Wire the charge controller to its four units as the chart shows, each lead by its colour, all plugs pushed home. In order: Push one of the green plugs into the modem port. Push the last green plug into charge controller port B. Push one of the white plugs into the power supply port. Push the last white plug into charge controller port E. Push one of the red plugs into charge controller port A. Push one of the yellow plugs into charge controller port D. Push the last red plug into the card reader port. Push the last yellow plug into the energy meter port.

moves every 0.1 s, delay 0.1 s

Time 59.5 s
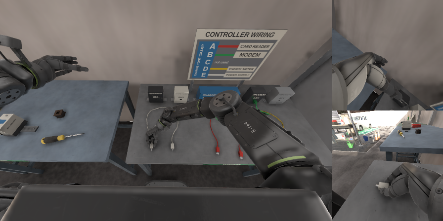C555 R478662305495574433401506513006t513525605i513550606m505537562r492534555l482533550e550579305 L427558336566545561572489431080t513510603i518411604m503411605r489410602l476412586e372569241

Rt502518494r500500497
Rt502519494i503483494m500500497l501501498
Rm500500497r500500498
Rt502518494r500500498l500500498
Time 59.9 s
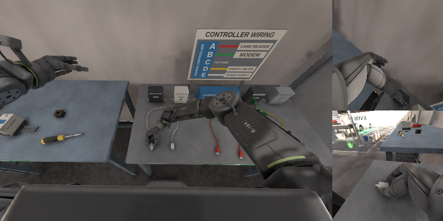C555 R478662305495574433401506513005t513527604i517550606m505537558r492534552l483533547e550579305 L427558336566545561572489431080t513510603i518411604m503411605r489410602l476412586e372569241

Rt502517494i499482492m500500497r500500498l500500498
hold
Rt504517494m500500498r500500498l500500498
Ri503483493m500500498r500500498
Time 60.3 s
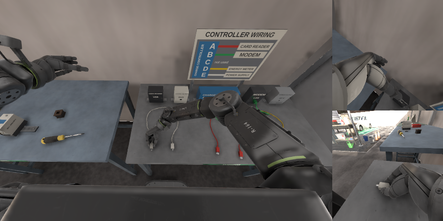C555 R478662305495574433401506513005t513526605i513550606m505537555r492534550l482533545e550579305 L427558336566545561572489431080t513510603i518411604m503411605r489410602l476412586e372569241

hold
hold
R501498499t502524490i505477490m500501499r500501499l500501499
R501495499t502525489i505476488
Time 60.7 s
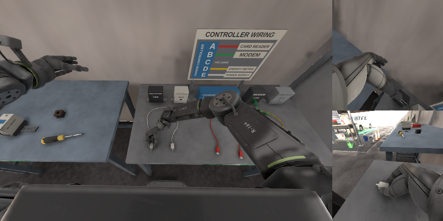C555 R478662305495574433401506513005t514526605i513550606m505537554r492534549l482533544e550579305 L427558336566545561572489431080t513510603i518411604m503411605r489410602l476412586e372569241

R501490499t502526489i505475488m500501499e506497502
R501483499t502525489r500501499l500501499e510494503
R501475499e515490504
R501466499e518485505
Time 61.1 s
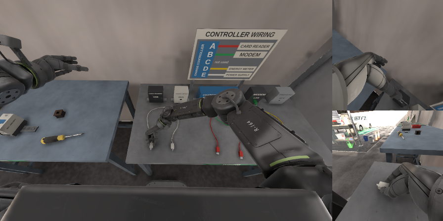C555 R478658305495574433401506513005t514527604i513550606m505538553r492535548l482535543e553577306 L427558336566545561572489431080t513510603i518411604m503411605r489410602l476412586e372569241

R501463499e518483505
R501465499t501525490r499501499e514482505
R501474499
hold
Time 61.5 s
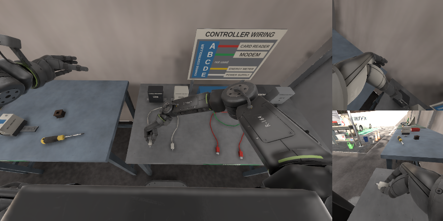C555 R478647305495575433401506514005t514527604i513550606m505538553r491536547l482535542e558571308 L427558336566545561572489431080t513510603i518411604m503411605r489410602l476412586e372569241

R501493499
hold
hold
hold
B501499500
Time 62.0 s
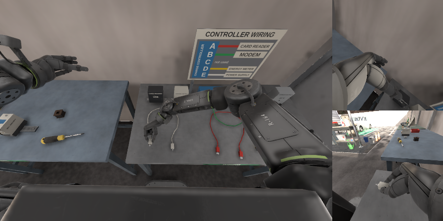C555 R478645305495574433401506513005t514527605i513550606m505538553r491536547l482535542e559570308 L427558336566545561572489431080t513510603i518411604m503411605r489410602l476412586e372569241

B504492500
B510480500
B517466500
B523456500
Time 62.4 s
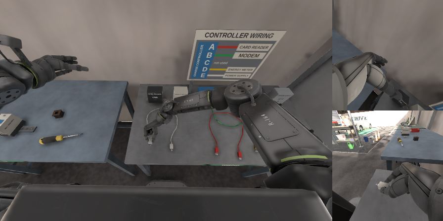C555 R480645305496574433401506513005t513527605i513550606m505538553r491536547l482535542e564570310 L428558337566544561572489431080t513510603i518411604m503411605r489410602l476412586e376568244

B526450500
B527448500
B525451500
B522458500
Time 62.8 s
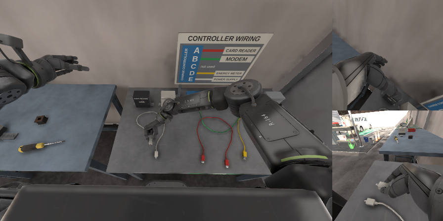C555 R478645305495574433401505513005t513527605i513550606m505538553r491536547l482535542e560570309 L427558336565545561572489431080t513510603i518411604m503411605r489410602l476412586e373569242

B516468500
B510480500
hold
hold
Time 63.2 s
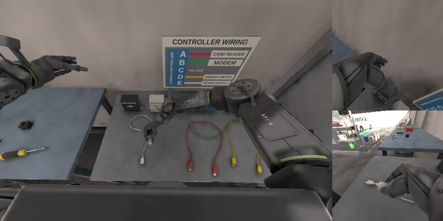C555 R477645304495574433401505513005t513527605i513550606m505538553r491536547l482535542e557570307 L427558336565545561572489431080t513510603i518411604m503411605r489410602l476412586e370569240

hold
hold
hold
R503500500500500500500
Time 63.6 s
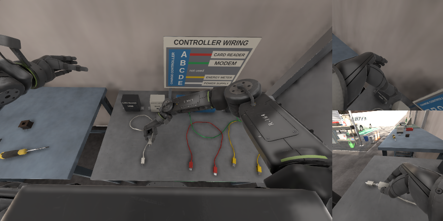C555 R479645305496574433401506513005t513527605i513550606m505538553r491536547l482535542e560570308 L427558336566544561572489431080t513510603i518411604m503411605r489410602l476412586e372569242

hold
R500499499
hold
hold
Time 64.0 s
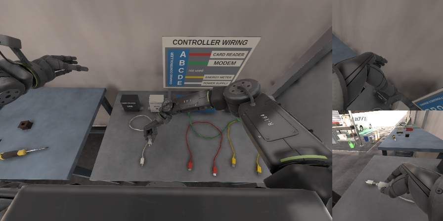C555 R478645305496574433401506513005t513527605i513550606m505538553r491536547l482535542e558570308 L427558336566545561572489431080t513510603i518411604m503411605r489410602l476412586e371569241

hold
hold
R510499501500504500500
R519499502500509500500
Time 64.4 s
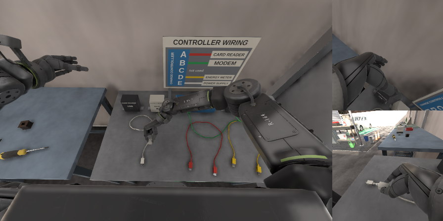C555 R478645305496574433401506513005t513527605i513550606m505538553r491536547l482535542e559570308 L427558336566545561572489431080t513510603i518411604m503411605r489410602l476412586e371569241

R532499504500516500500
R542499507500520500500t501525489
R548499508499523500500
R550500508499524500500
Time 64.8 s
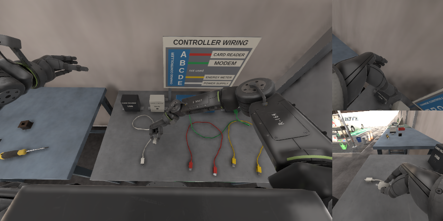C555 R488645307484574435405506530005t513527604i513550606m505538553r491536547l482535542e574567306 L427558336566545561572489431080t513510603i518411604m503411605r489410602l476412586e372569241

R550500508499525499500
R550499508499525499500
R550499508499525499500
R550500507500525500500
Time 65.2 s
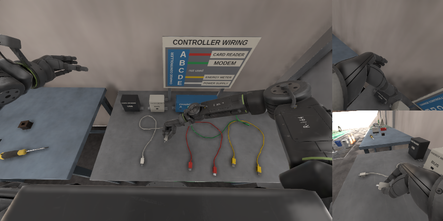C555 R503645310467574441417507555005t511527604i513550606m505538553r491536547l482535542e591565298 L427558336566545561572489431080t513510603i518411604m503411605r489410602l476412586e371569241

R550500507500525500500
R550500507500525500500
R550500507499525499500
R550501507499525499500
